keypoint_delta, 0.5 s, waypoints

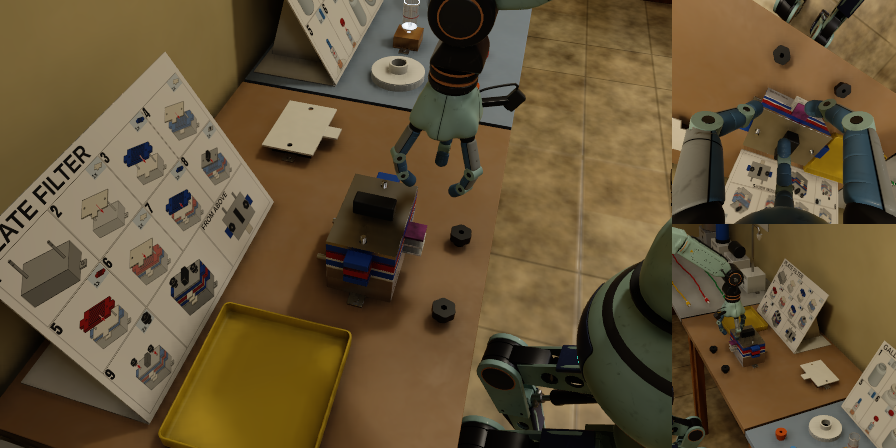R 143 544 624, 0 100 1, -35 1 -94, 55, tips 0 -36 147, 31 17 147, -31 18 147. Camera 707, 0 72 69, 100 0 0

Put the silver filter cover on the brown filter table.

R414489477497500503502499492t500500500i501500501m500500500
